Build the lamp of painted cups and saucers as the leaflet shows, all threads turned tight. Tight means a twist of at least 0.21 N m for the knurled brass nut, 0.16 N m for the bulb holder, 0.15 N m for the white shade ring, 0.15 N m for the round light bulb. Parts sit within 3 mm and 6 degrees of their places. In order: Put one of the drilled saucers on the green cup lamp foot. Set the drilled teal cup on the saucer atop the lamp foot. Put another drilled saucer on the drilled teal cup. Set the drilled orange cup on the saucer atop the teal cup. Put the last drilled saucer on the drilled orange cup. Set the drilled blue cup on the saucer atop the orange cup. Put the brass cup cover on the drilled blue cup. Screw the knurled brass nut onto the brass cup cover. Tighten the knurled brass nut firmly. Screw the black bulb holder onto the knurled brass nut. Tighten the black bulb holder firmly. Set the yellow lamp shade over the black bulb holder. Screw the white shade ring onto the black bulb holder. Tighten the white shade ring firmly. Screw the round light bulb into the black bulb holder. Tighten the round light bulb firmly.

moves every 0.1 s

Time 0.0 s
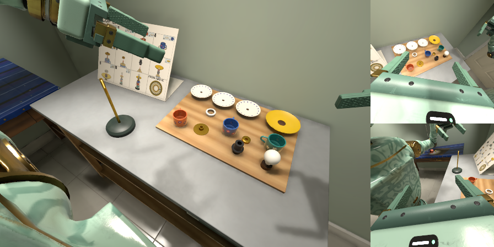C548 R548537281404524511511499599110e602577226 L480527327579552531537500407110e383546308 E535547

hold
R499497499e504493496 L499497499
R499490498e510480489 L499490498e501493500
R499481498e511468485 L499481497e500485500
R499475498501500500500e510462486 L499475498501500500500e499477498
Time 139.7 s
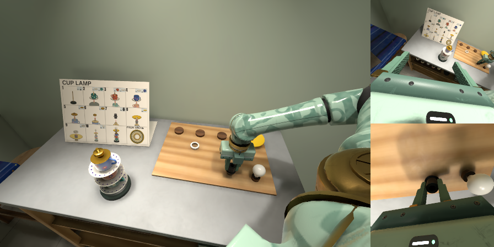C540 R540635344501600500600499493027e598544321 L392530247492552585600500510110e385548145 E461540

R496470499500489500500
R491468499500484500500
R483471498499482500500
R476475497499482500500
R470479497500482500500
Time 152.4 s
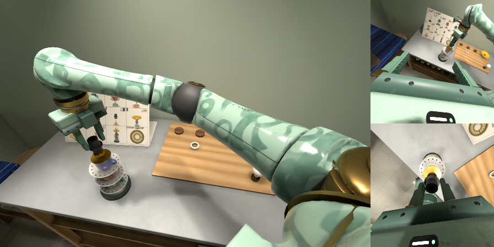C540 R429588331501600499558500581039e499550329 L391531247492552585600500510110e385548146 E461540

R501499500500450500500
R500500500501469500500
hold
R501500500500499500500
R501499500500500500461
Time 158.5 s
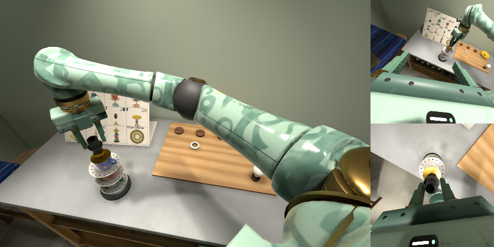C540 R429588331500600499574500568039e500547330 L392530247492552585600500510110e385548146 E461540

R501500499501446500500
R501500499501446500500
R500499500500450501500
R500500500500469501500
R500500500500489500500
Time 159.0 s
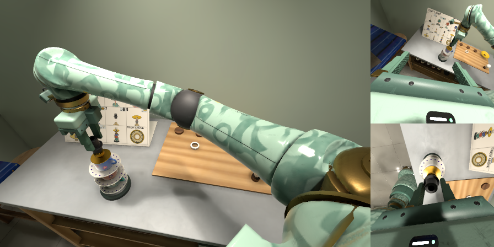C540 R429588331500600499503501600039e498553328 L392530247492552585600500510110e385548146 E461540

hold
R501499500500501500461
hold
R500500500500500500500
R500500501
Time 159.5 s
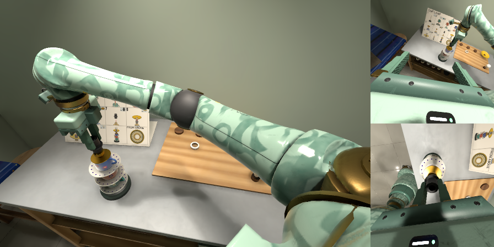C540 R429588331501600499503501600027e498553328 L392530247492552585600500510110e385548146 E461540

R500500501500504500500
R500500501500524500500
R500500501500544500500
R500500501500553500500
R500500501500555499500
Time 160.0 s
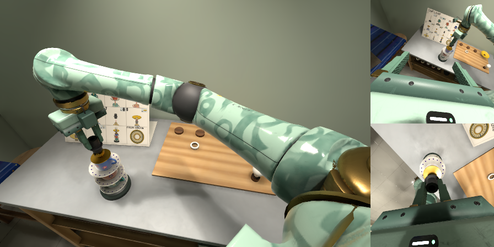C540 R429588331500600500554500584027e499549330 L392530247492552585600500510110e385548146 E461540

R501500502499556499500
R501500502499556499500
R501500501500556499500
R501500501500556499500
R501500501499556499500
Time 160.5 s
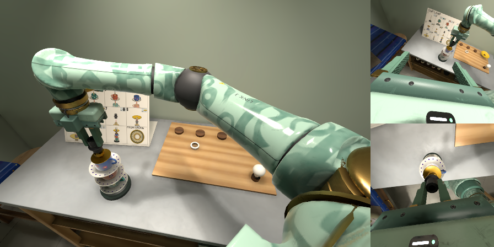C540 R429588331500600500600500495027e501542331 L392530247492552585600500510110e385548146 E461540

R501500502499555499500
R501500502499555499500
R501500501499556499500
R501500501499556499500
R502500501499556499500
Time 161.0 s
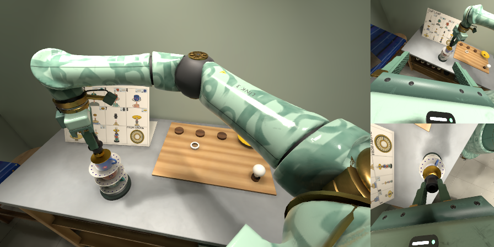C540 R428588331500600500536500407027e501534331 L392530247492552585600500510110e385548146 E461540

R502500501499556499500
R502500501499555499500
R502500500499555499500
R502500500499556499500
R502500500498556500500
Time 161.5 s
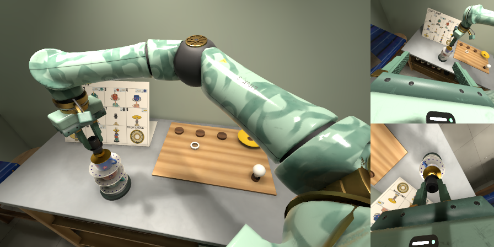C540 R429588331500600501437501422027e501527330 L392530247492552585600500510110e385548146 E461540

R501500500498555500500
R501500499498555500500
R501500499498556500500
R501500499499555500500
R501500499499551500500
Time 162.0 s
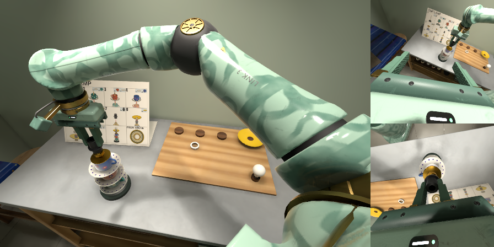C540 R429588331501600500400501506027e500520328 L392530247492552585600500510110e385548146 E461540

R500500499499531500500
R500500499499511500512
hold
hold
hold
R501499500
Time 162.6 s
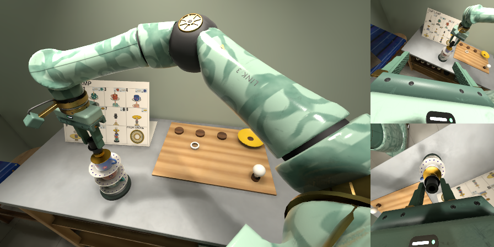C540 R429588331501600499406501534039e500518327 L392530247492552585600500510110e385548146 E461540

hold
hold
R500499500500476500500
R500499500500453501500
R501500500500446501500
R501500500501446500500e502512504
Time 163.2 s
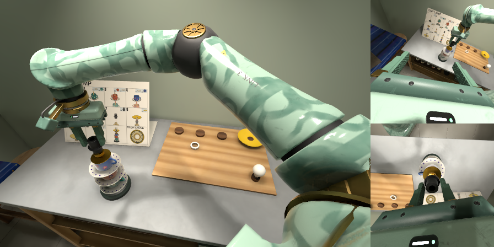C540 R429588331500600499402500478039e501523329 L392530247492552585600500510110e385548146 E461540

R500500500501446500500
R500499499500446501500
R501500500500445501500
R501500500500445500500
R500500500500446500500
